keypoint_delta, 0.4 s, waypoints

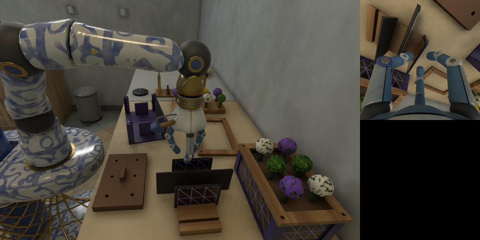R 30 353 394, 0 100 0, -10 0 99, 33, tips 0 -25 147, 21 12 147, -21 12 146. Base. Camera 1269, 2 54 84, 100 -4 0

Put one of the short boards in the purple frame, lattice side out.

R500511500500500513502501490t500507500i494497500m505497500 B500500500
